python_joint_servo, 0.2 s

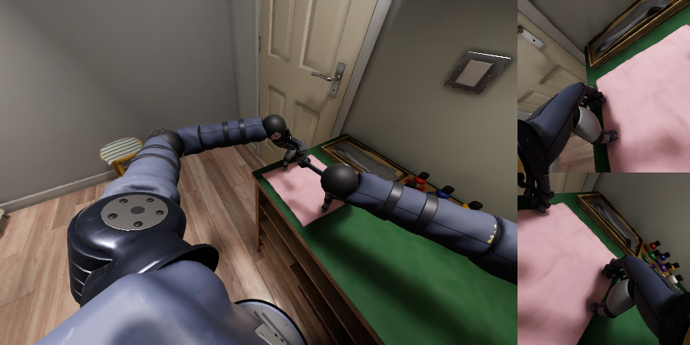R joints 86 2 -96 94 -131 91 -79, 510 96 20, 0 0 -100, 99 -11 0, 62, tips 15 8 124, 21 85 125, 4 85 125, -12 86 122, -27 88 110. L joints 60 61 -61 105 57 -63 34, 576 295 21, 0 0 -100, -99 16 1, 62, tips 15 -8 125, 21 -85 125, 4 -85 125, -13 -86 121, -28 -88 109. Torso joints 575. Base. Camera 110 55 488, 52 47 -72, 67 -74 0
right.servo_j([1.494, 0.036, -1.675, 1.649, -2.293, 1.586, -1.382])
right.gripper.move(0.062)
right.move_thumb(0.015, 0.008, 0.124)
right.move_index(0.021, 0.085, 0.125)
right.move_middle(0.004, 0.085, 0.125)
right.move_ring(-0.012, 0.086, 0.122)
right.move_little(-0.027, 0.088, 0.110)
left.servo_j([1.040, 1.072, -1.073, 1.828, 0.996, -1.105, 0.591])
left.gripper.move(0.062)
left.move_thumb(0.015, -0.008, 0.125)
left.move_index(0.021, -0.085, 0.125)
left.move_middle(0.004, -0.085, 0.125)
left.move_ring(-0.013, -0.086, 0.121)
left.move_little(-0.028, -0.088, 0.109)
torso.move(0.575)
base.move(0.000, 0.000, 0.000)

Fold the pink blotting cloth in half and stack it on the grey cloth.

right.servo_j([1.485, 0.034, -1.686, 1.643, -2.303, 1.577, -1.377])
right.move_index(0.021, 0.086, 0.125)
right.move_middle(0.004, 0.086, 0.125)
left.servo_j([1.027, 1.071, -1.077, 1.826, 0.984, -1.092, 0.596])
left.move_little(-0.027, -0.088, 0.109)
